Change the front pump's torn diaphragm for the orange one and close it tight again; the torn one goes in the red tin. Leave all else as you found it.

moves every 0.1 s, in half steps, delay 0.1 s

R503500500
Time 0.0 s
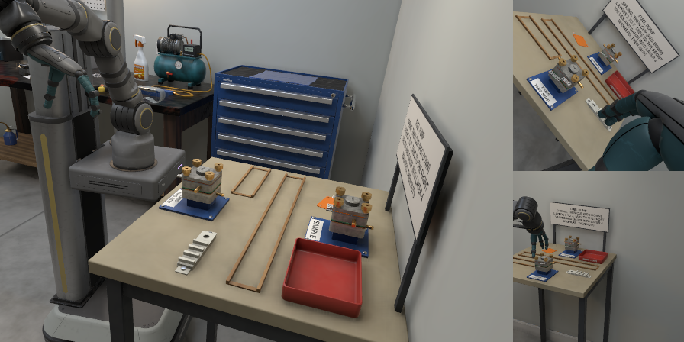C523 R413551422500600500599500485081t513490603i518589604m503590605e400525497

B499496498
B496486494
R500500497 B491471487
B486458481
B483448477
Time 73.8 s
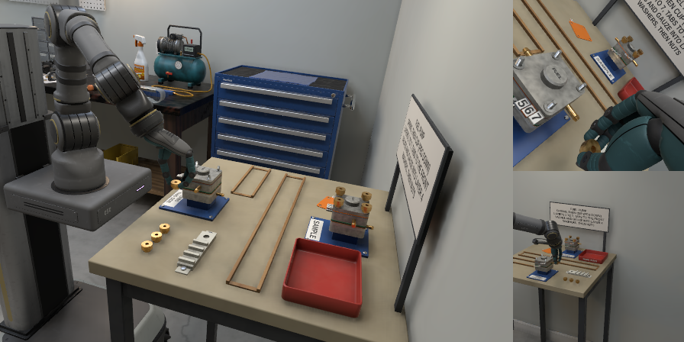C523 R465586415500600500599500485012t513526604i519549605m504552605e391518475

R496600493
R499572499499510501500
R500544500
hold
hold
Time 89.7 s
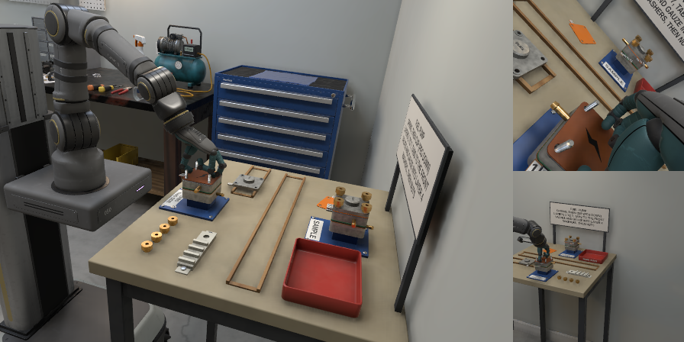C523 R475588435498600501596502472029t513510593i513567592m505537560e389517481

R501494499503500500500m500500497
R501488499506500497500t500503498i500497499
R500484497509500497500t501503499
R500488497t501504500i501495500m500500506
hold
Ri500496501
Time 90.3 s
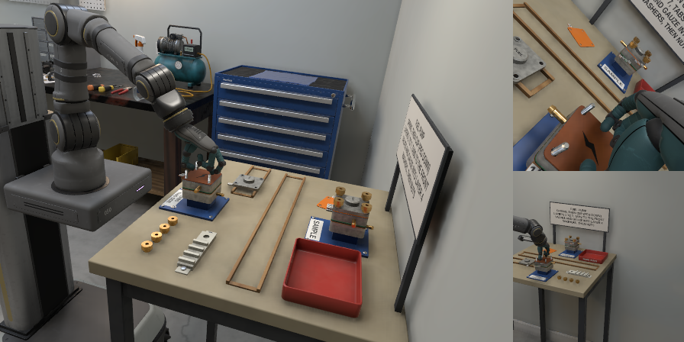C523 R476586435499600504596502472022t513515590i514563591m505537556e388517481

Rt500502500i500495500
Rt500502500i500495500
Rt501503500i501495500
Rt501504500i501495500
Rt501504500i501495500
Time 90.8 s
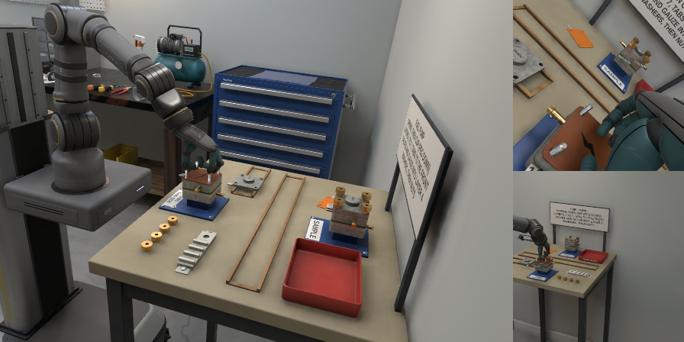C523 R475586435499600505596502472015t514519591i514556591m505537562e389517481

Rt500504500i500495500
Rt500504500i500495500
Ri500495500
Rt500504500i500495500
Rt500504500i500495500
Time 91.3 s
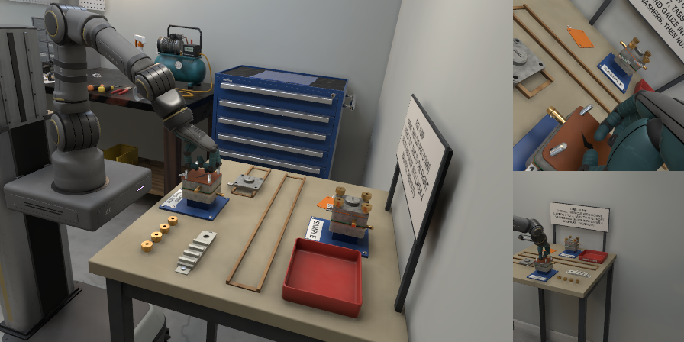C523 R475586435499600505596502472005t514525591i515549592m505537562e389517481

Rt500504500i501495500
Rt500504500
Rt500504500
Rt500498500i499509500
R500498500t500491501i498515500
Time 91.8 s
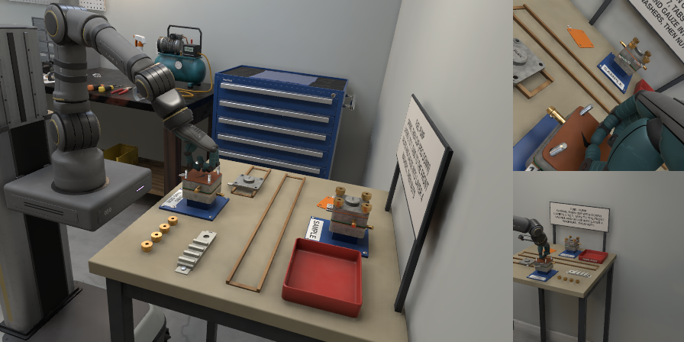C523 R475586435499600505596502472000t515529591i516543592m505537562e389517481

R500496500499500501500t499485501i497519500
R500494500t498483500i497519499
R501494499497500500500t499484503i498518504
R501492499497500500500t499487503
R501492499497500500500
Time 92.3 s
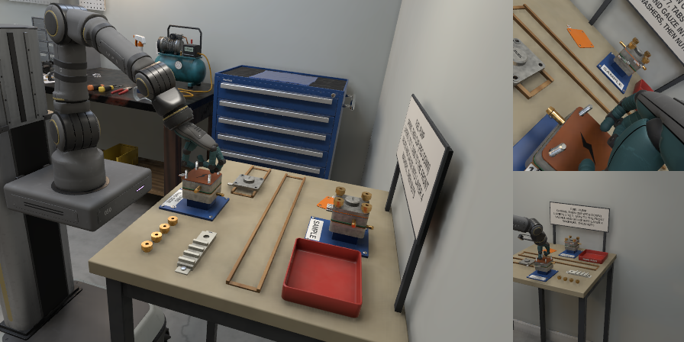C523 R475585435499600504596502472026t513513592i513567592m505537562e388517481

R501492499
R503492500499500501500
R503492500499500501500
R500492500496500501500
R500494500
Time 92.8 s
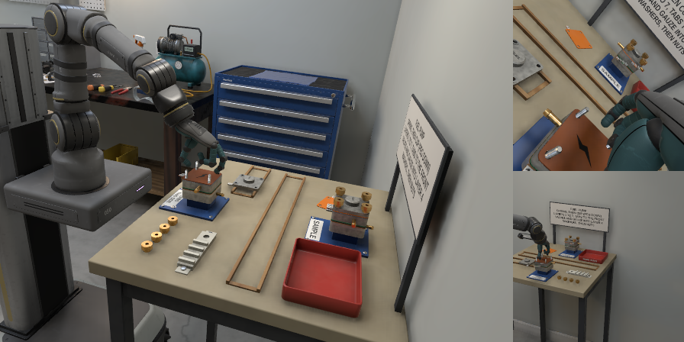C523 R476583435498600502596502472037t513505595i513573596m505537562e388517482

R500494500
hold
hold
hold
R501502499t500499502i500502502
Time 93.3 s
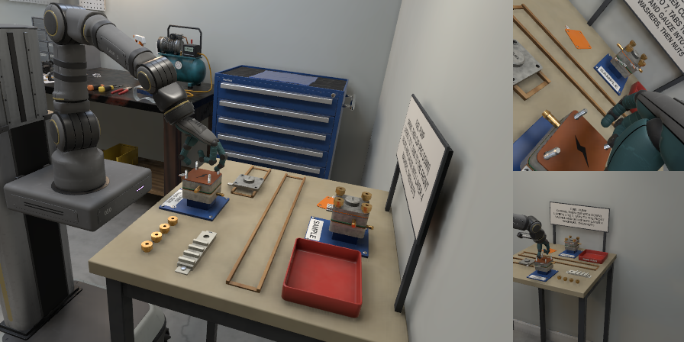C523 R476582435498600501596502472037t513505595i513573596m505537562e388517482

R501504499500498500500t500498503i500503503
R501506499t500498503
R500508500i500501502
R500508500t500499501
R500508500
R501506499
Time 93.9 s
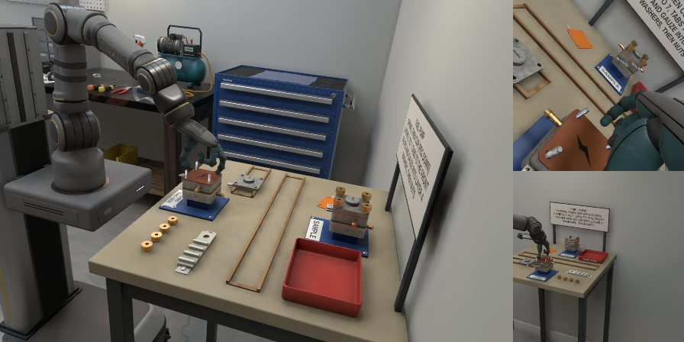C523 R476583435498600501596502472041t513503598i513576599m505537562e388517482

R501506499
R501508499
R500510500
R500512500
R500512500
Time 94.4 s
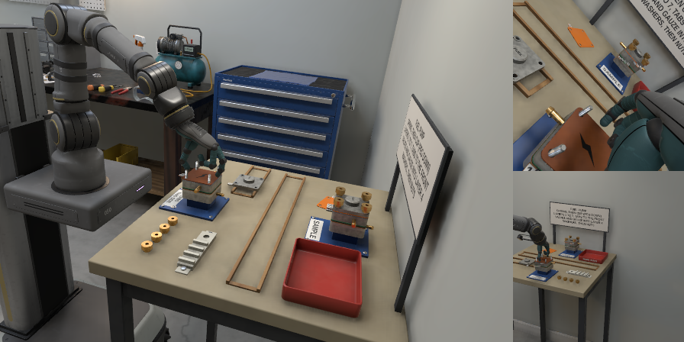C523 R476585435498600501596502473042t513502598i512576600m505537562e388517482

hold
hold
R500504497
hold
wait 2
Rt500505494i500495494
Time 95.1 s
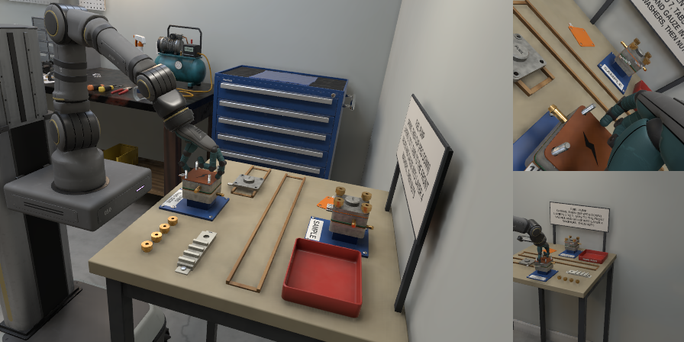C523 R476586435499600501596501473041t513502598i513576599m505537562e388517482

R501506499
R501508499t500505494i500495494
R500508500t500504496i500500502
Rt500506498
hold
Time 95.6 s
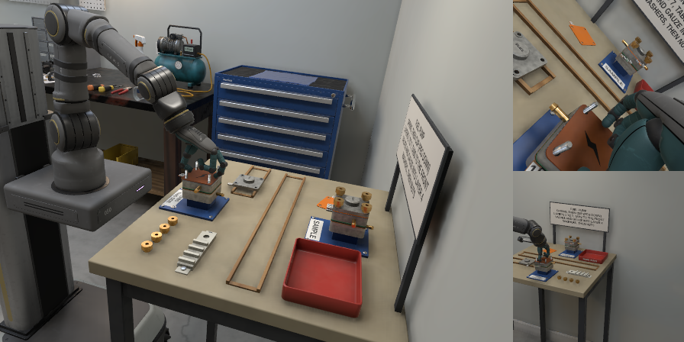C523 R476587435499600501596502472033t513509591i513572595m505537562e389517481

R500508500
R501510499500500503500t501505500
hold
R501508499
R501502499504500502500
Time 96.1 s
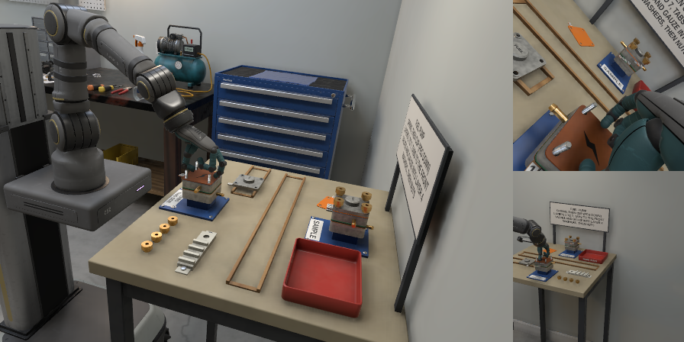C523 R476587435499600500596501472026t513516591i513572596m505537562e388517482

R500496497507500502500
R500492497511500500500
R500486497513500499500t499497499i500499499
R500482497t499499499i500496499m500500498
R500476497m500500497
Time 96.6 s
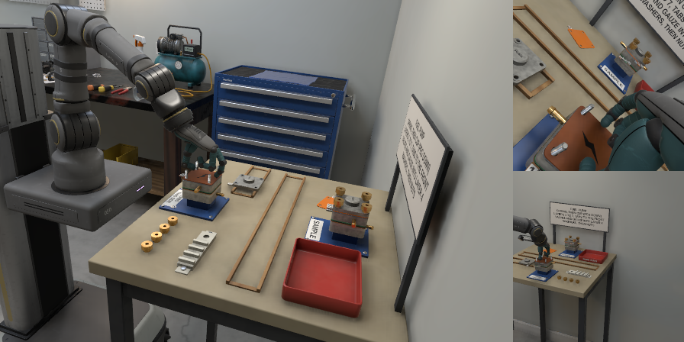C523 R476585435500600505596502472027t513516591i513573597m505537562e389517481

R501474499503500500500t500499500i500500497m500500501
R501470499t501502500i500498495m500500502
R501466499m500500502
R500464500i500496497
R500470500i500496499
